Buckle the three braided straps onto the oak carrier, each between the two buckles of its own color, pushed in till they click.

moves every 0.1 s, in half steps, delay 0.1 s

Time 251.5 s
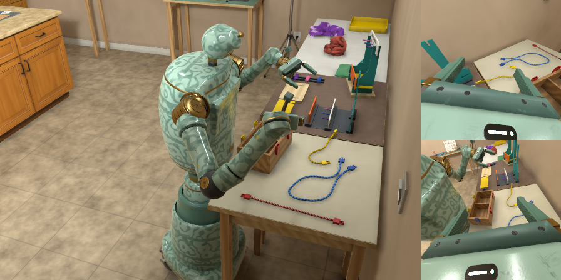C533 R561680573526537589596500472110e498713520 L604701693562529427422530445110e525734762

hold
R498496501 L500496500
R498488501e490478495 L499488503e493476511
R498476501e482460492 L498476501e490462514
R496462501e478446493 L496464501e491454512
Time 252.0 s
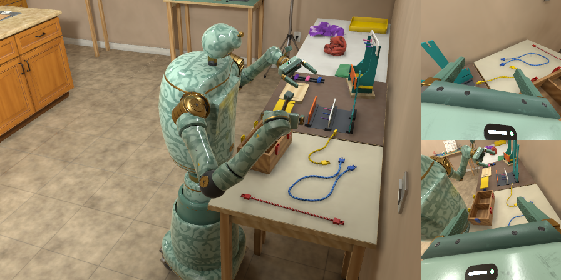C533 R561679573526537589596500472110e497712520 L604699693562529427422530446110e525732763

R496456501e482440496 L496454501e498454507
R498446501499500498500e486436497 L498446501e503448508
R500442500e490434497 L500442500499500498500e505444509
R500450500e491442499 L500450500e503450508
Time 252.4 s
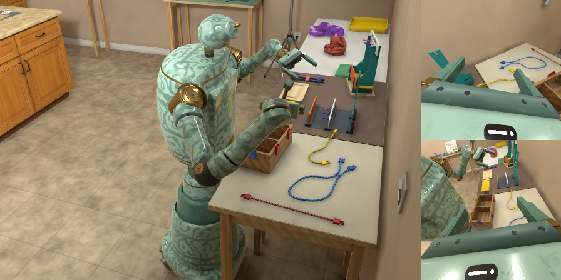C533 R560668573526537589596499473110e494699519 L603689693562529427422530446110e524722765

R499456498e492448501 L498456501500500500500e502454506
R500460500e492454503 L498460501e499458503
R500456500e492450503 L500456500e499454503
R498454501e492448503 L500456500e499452503
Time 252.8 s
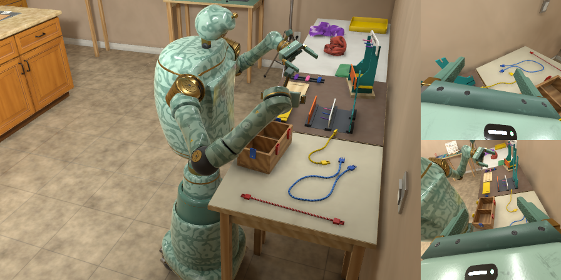C533 R561659573526538589596499473110e492688519 L603680693562528427422530445110e525712766

R498454501e492448501 L500456500e499452504
R500458500e492450501 L500458500e499454504
R502462499e492454503 L500460500e499456503
R500460500e494454502 L500458500e499456503
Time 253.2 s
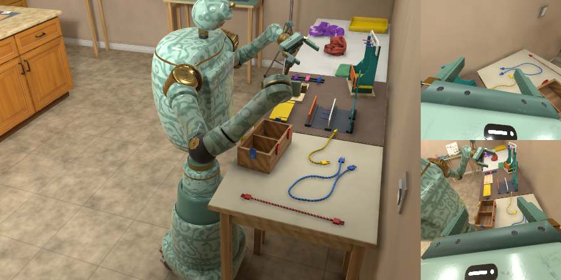C533 R561650573526538589596499472110e491677519 L604671693562528427422530445110e525702767

R500458500e494452502 L498456501e499454503
R500456500e494452502 L498458501e499454503
R500454500e494450502 L500456500e499454503
R500456500e494450500 L500456500e501452502
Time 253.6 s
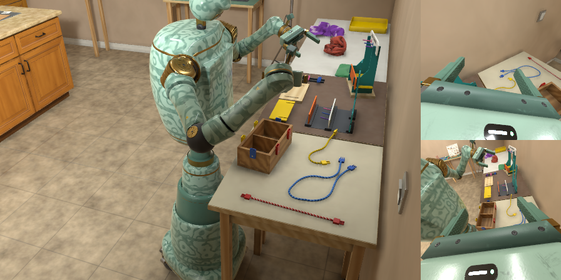C533 R561642573526537589596499473110e490667519 L604662693562528427422530445110e524693768

R499456498e494450500 L500456500e501452504
R499458498e496454499 L500458500e501456502
R500460500501500502500e496454501 L500460500e501456502
R500466500e494456500 L500464500e496460501
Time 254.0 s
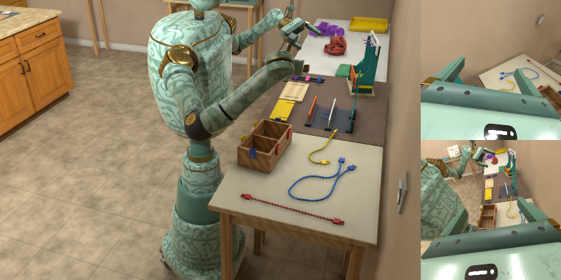C533 R561633573526538589596499473110e489657519 L604653693562528427422530445110e525683768

R500476500e489462500 L500474500e491464499
R500486500e491476499 L500486500e493478498
Le497492499
hold
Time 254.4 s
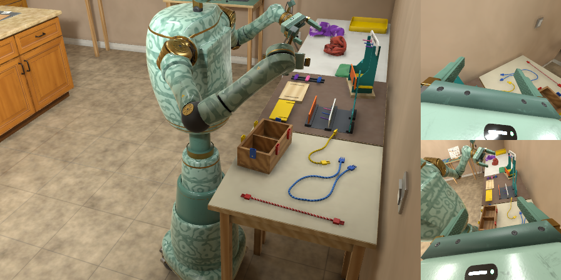C533 R561629573525537589596500473110e487649519 L604649693562528427422530446110e523676768

hold
hold
hold
B500500497
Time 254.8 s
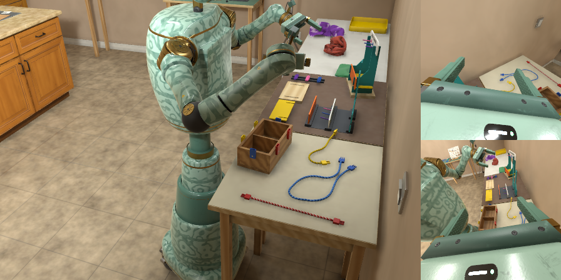C533 R561629573525537589596500473110e487649519 L604649693562528427422530445110e523676768

B499498488
B497496474
B496494460
B495493447
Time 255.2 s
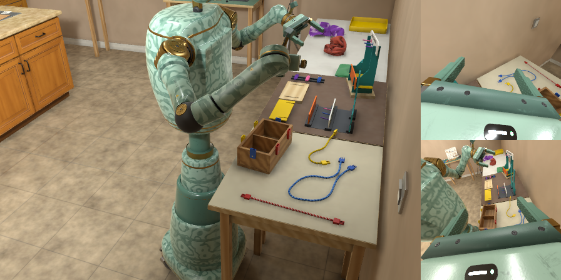C533 R556629569530538588595500468110e482649519 L605649686558528424419530449110e527676766

B494492437
B493491430
B493489423
B492489421
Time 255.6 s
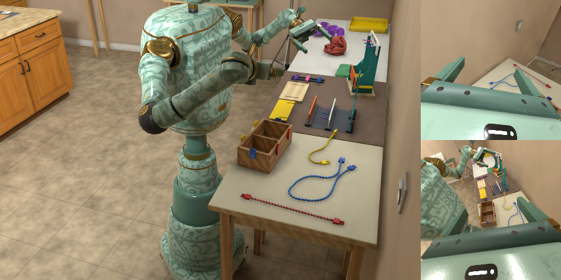C533 R536628554546538581587500451110e456649518 L606649660543528414411530465110e542676755

B492489423
B493490425
B493491430
B494492440
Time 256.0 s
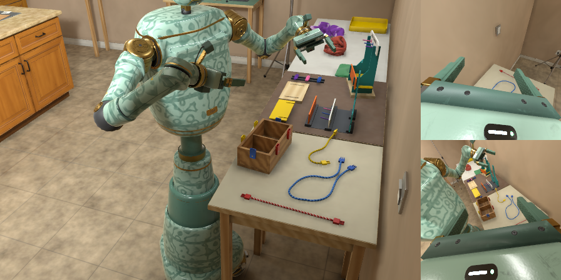C533 R508628541562537569574500433110e422649524 L599649630523528407406530486110e559676735

L500500503 B495493450
B497494462
B498496476
hold
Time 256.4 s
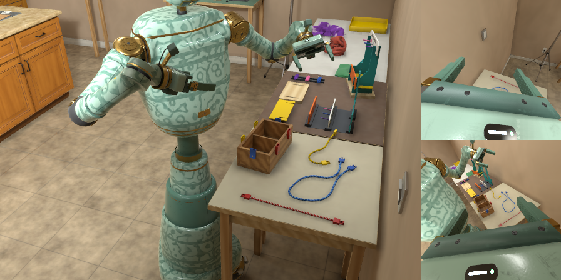C533 R490628537571537560565500424110e401649533 L592649612511528405405530498110e567676721

hold
hold
hold
hold
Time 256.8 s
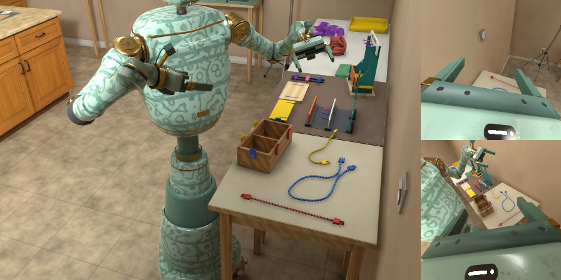C533 R489628537571538559564500423110e398649534 L592649611510528405405530499110e568676719

E503499
E521493
E548485
E574476
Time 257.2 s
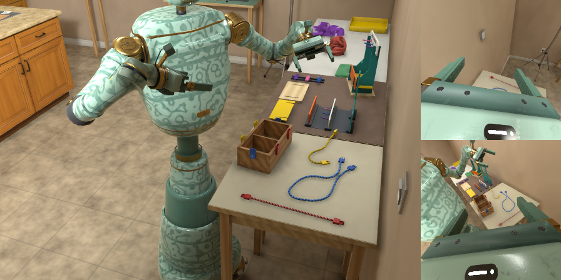C533 R489628536571537559564500423110e398649534 L592649611510528405405530499110e568676719

E582474
E567478
hold
hold
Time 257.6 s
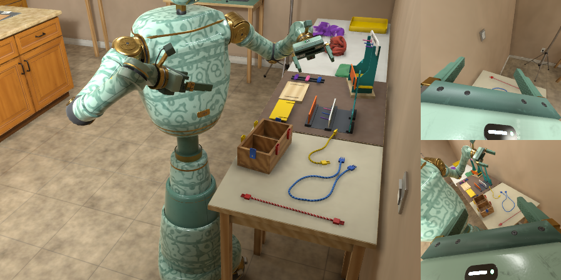C533 R489628536571537559564500423110e398649534 L592649611510528405405530499110e568676719

hold
hold
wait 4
L499500494497502502500
L494502483491506508500e500506493
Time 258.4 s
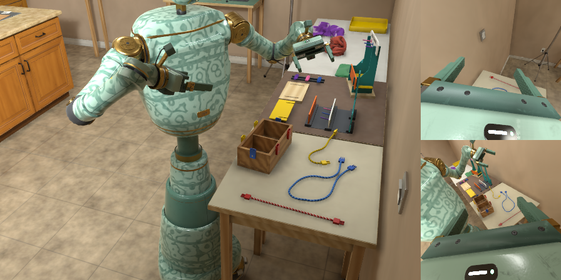C533 R489628536571537559564500423110e398649534 L592649611510528405405530499110e568676719

L491502470485510517500e503508489
L490502461479512523500e502512485
L494504452473512529500e502516477
L498508444467510535500e500520474
